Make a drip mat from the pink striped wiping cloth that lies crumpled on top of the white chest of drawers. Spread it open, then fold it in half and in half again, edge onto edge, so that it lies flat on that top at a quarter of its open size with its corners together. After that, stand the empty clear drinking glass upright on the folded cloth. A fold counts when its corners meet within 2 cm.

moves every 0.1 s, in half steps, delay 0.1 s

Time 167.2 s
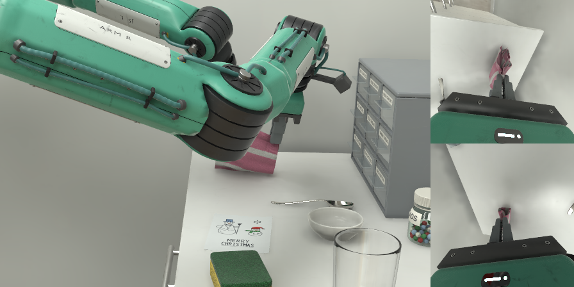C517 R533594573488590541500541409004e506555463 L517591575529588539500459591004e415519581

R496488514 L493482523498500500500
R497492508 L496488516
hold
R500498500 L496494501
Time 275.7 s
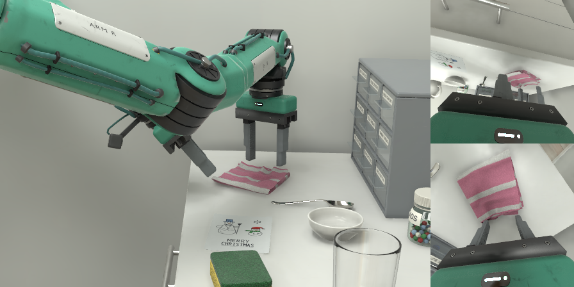C517 R530609579503600498422504562060e492556494 L505603549565576503495500600000e400530600

R498518500
R498514500
R498510498
R496506498
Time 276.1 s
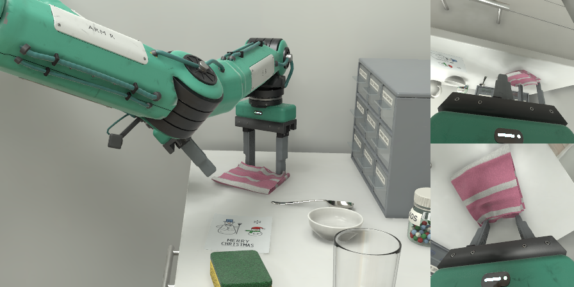C517 R530612579503600498422504563060e491557495 L505603549565576503495500600000e400530600

hold
R498508498
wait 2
R498508498500500500500
R498508498500500502500
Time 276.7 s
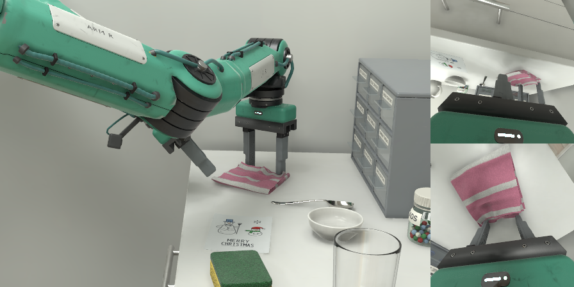C517 R530613580502600498422503563060e491557495 L505603549565576503495500600000e400530600

hold
hold
R498498500
hold
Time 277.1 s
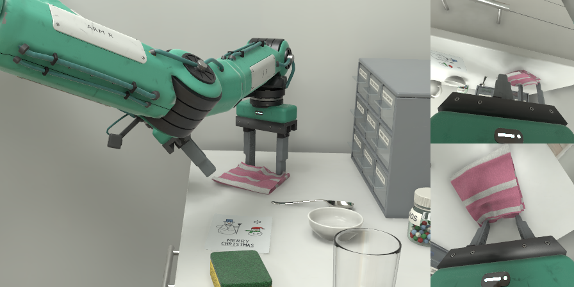C517 R530613580501600498422502563060e491557495 L505603549565576503495500600000e400530600

hold
hold
hold
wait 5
R496502498500496500512
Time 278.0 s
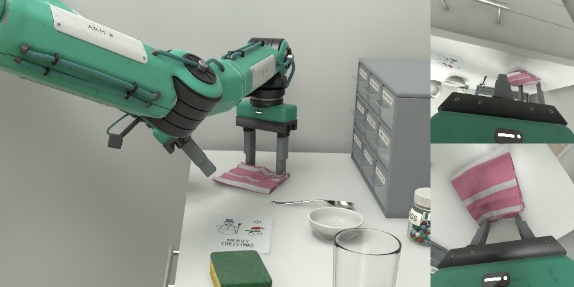C517 R530612580502600498422503563060e491557495 L505603549565576503495500600000e400530601

R497506496502492500500
R497508496502494500500 L498498500
hold
hold
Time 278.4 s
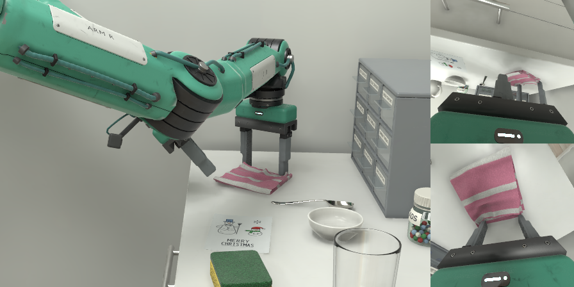C517 R530613579502600499420502560072e491557494 L505603549565576503495500600000e400530600

R498498500
hold
hold
hold
hold
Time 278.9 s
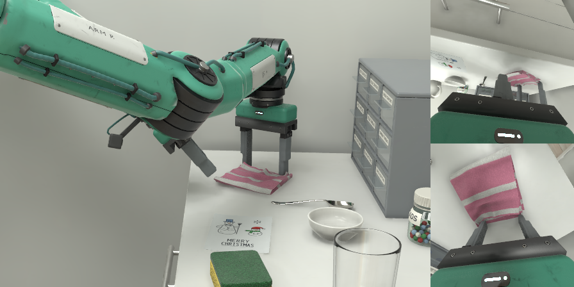C517 R530612580501600499420502560072e491557495 L505603549565576503495500600000e400530600

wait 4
R498502498500496500504
R498506498500494500500
R498508498500496500500
hold
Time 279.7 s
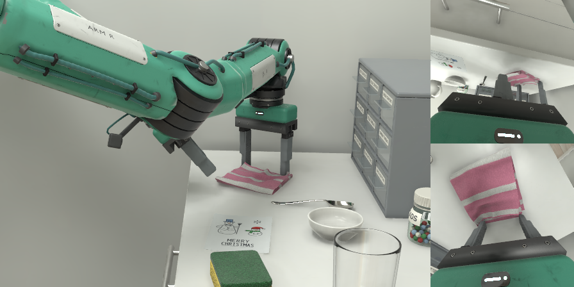C517 R530613579502600499418502558076e491557495 L505603549565576503495500600000e400530600

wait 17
R496500498
R496492498
R498480500
R500468502
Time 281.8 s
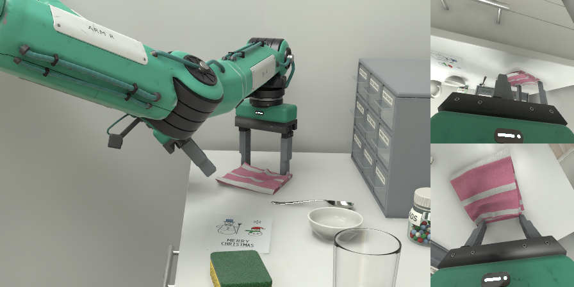C517 R530612579501600498418502558076e492557494 L505603549565576503495500600000e400530600

R493462507
R486464512
R487476510
hold
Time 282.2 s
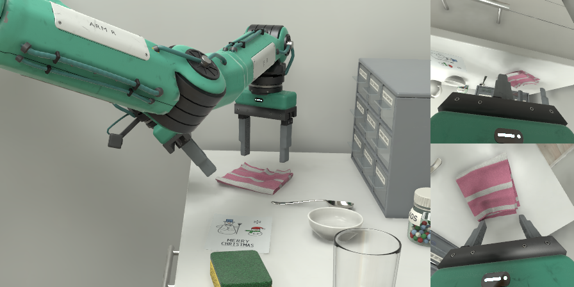C517 R529606581501600499418502557076e492555495 L505603549565576503495500600000e400530601

hold
hold
R497498492500494500492
R498498482500490502500
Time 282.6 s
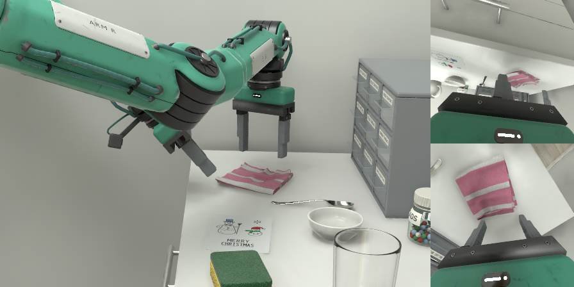C517 R528605581501600499418502557075e492554496 L505603549565576503495500600000e400530601

R499500474502486502500
R498502469502482502500
R497512475502486502500
R496518485500492502500
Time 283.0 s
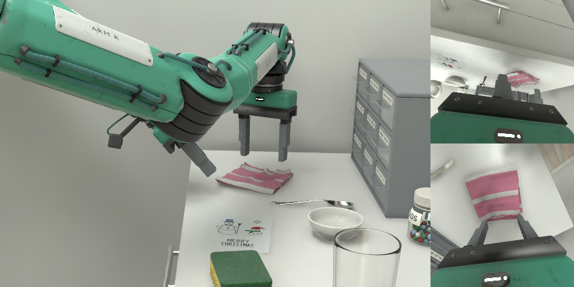C517 R528605576500600500412500547068e494557490 L505603549565576503495500600000e400530601

R497522494
R496522498
R496520500
R498516500
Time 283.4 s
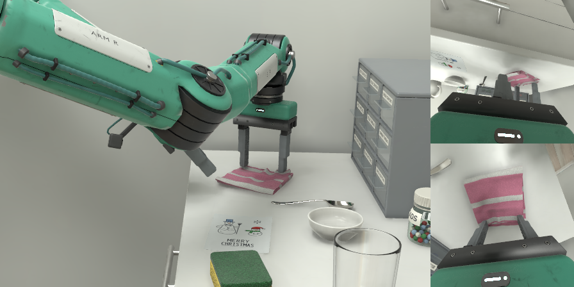C517 R528610575500600499411500546068e494559488 L505603549565576503495500600000e400530601

R498510500
R498506498
R498506498
hold
hold
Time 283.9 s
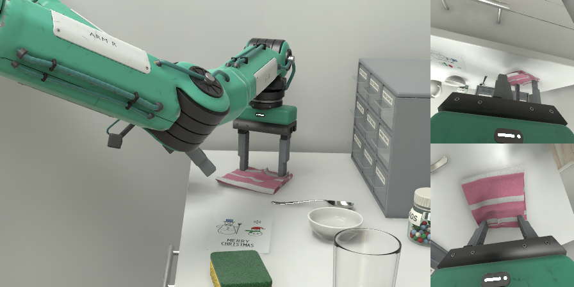C517 R528612575500600500411500545068e494560489 L505603549565576503495500600000e400530600

R498498500500500500500
hold
hold
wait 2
R498498500
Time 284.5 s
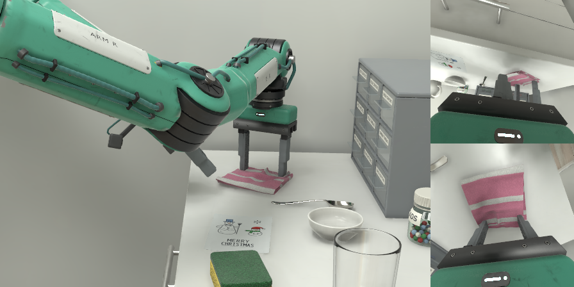C517 R528612575499600500411500545068e494560489 L505603549565576503495500600000e400530600

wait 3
R496498500500500500515
hold
hold
R498498498
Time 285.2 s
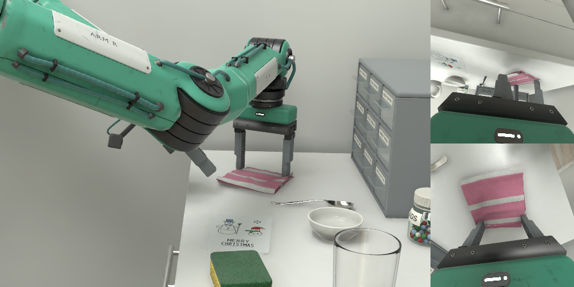C517 R528612575499600500411499545083e494560489 L505603549565576503495500600000e400530601

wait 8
R496506500
R496514498500500498500
R498514498
hold
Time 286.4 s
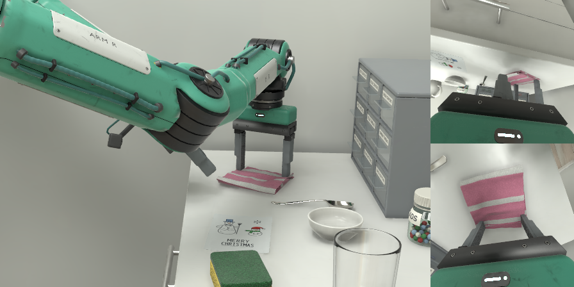C517 R528612575500600500411500545083e494560488 L505603549565576503495500600000e400530600

hold
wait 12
R496506498
R496498498
R498486500498502500500
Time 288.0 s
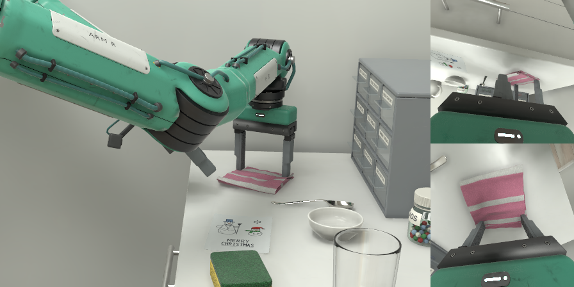C517 R528612575500600500411499545083e494560489 L505603549565576503495500600000e400530600

R497472506500506500500
R496464520500510498500
R492464529500512498500
R493478521
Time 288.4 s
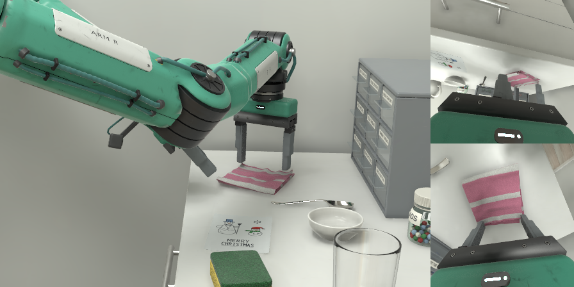C517 R528608577500600500413500549083e494558490 L505603549565576503495500600000e400530601

hold
R498498500
hold
R498498500500502500497
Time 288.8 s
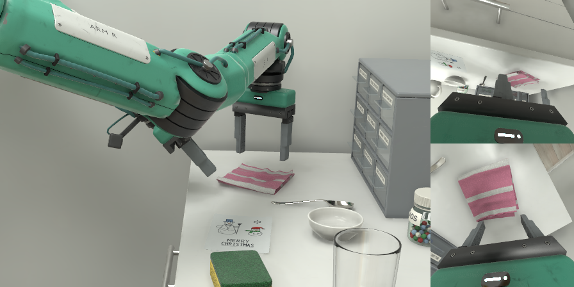C517 R528605580500600500414500552083e493556493 L505603549565576503495500600000e400530601

R502498498500508498497
R508498497498514498500
R515502496498520498500
R517506496498520498500
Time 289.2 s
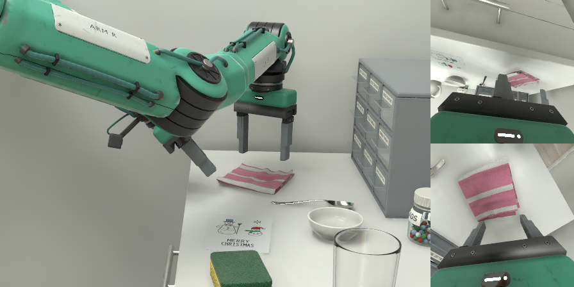C517 R529605580500600499418501557080e493556494 L505603549565576503495500600000e400530601

R511514495498514498500
R504518497500508498500
R500520498
R500518498
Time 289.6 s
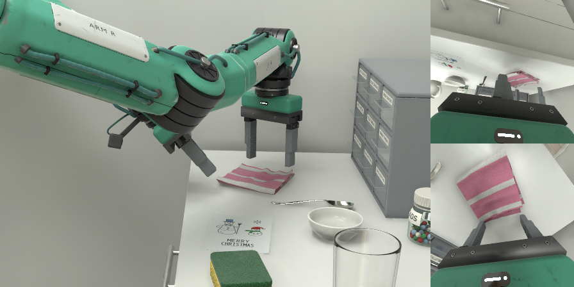C517 R532608579501600498424502565080e492556495 L505603549565576503495500600000e400530601

R498516498
R496514498
R496510500
R496506500
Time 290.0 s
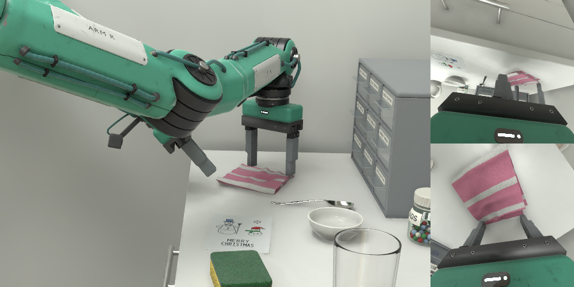C517 R532613579501600498425502566080e491557495 L505603549565576503495500600000e400530601

hold
hold
R494506497500496500505
R494506497500490500500
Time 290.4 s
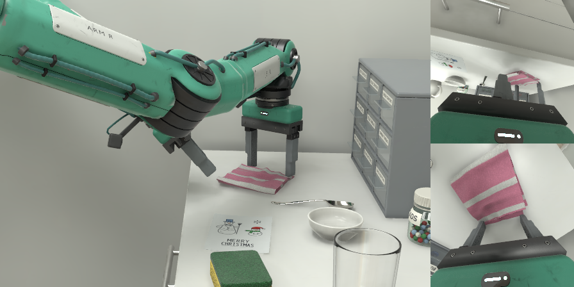C517 R532613579502600499424502566080e491557496 L505603549565576503495500600000e400530600

R493506495500486500500
R493506493498486500500
R495506493498488500500
R495506495500488500500
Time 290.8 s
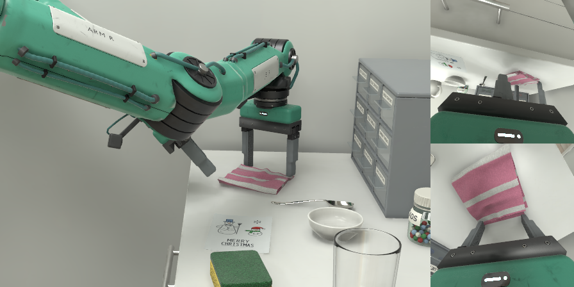C517 R531613579502600499419502559085e491558495 L505603549565576503495500600000e400530600

hold
R497506496
hold
hold
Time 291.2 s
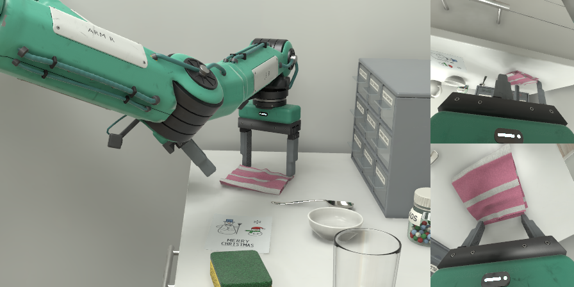C517 R531613578502600499416502555085e492558494 L505603549565576503495500600000e400530600

L503498506
L508500515500500498500
L515500526498502498500
L520500533498502498500
L522500535500502498500
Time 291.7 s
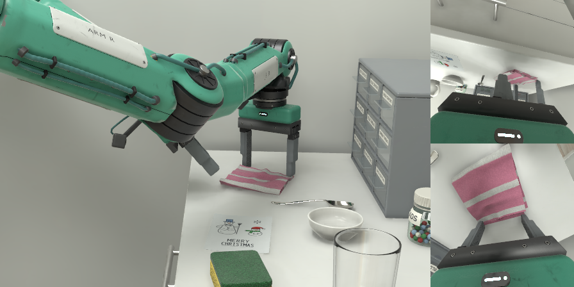C517 R531613578502600499416502555085e492558494 L507603552566575502496500600000e399530601

L520504533500502498500
L518506531500502498500
L515510528
L509514521500502500500
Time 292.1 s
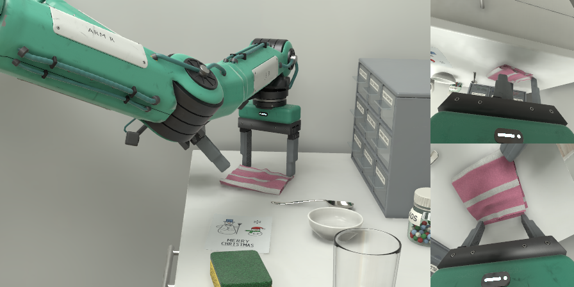C517 R531613578502600499416502555085e492558494 L512604559567574501497500600000e399530601

L506518513
L501518506
L500518502
L498514504
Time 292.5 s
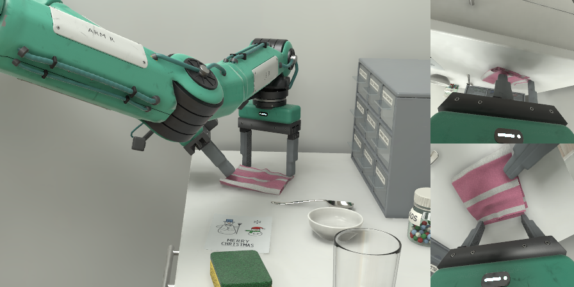C517 R531613578502600499416502555085e492558494 L514608562567575501498501600000e400532600

L495510505
L495506509
L495506509
L495506509
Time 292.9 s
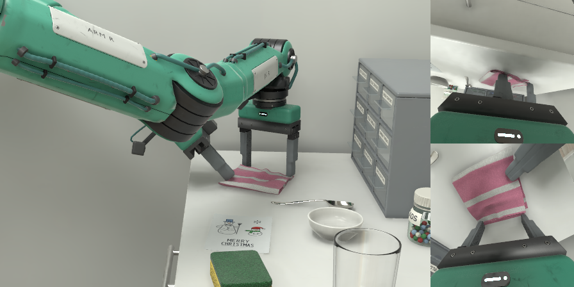C517 R531613578502600499416502555085e492558494 L514610563567574501498501600000e399534600

L495506507
hold
hold
hold
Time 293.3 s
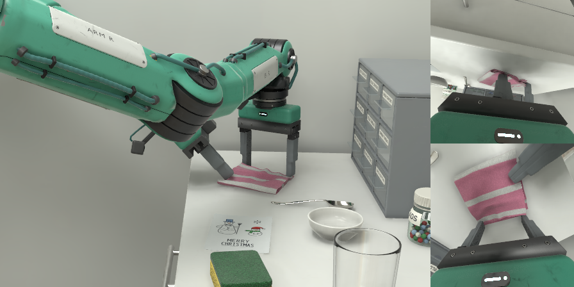C517 R531612578502600499416502555085e492558494 L513610565567574501499501600000e399534601

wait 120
R498504498
R498500498
R498496498
R498488500
R498480504500500502500 L496504501
R497472506 L496500500
R495470505502498502500 L493488493
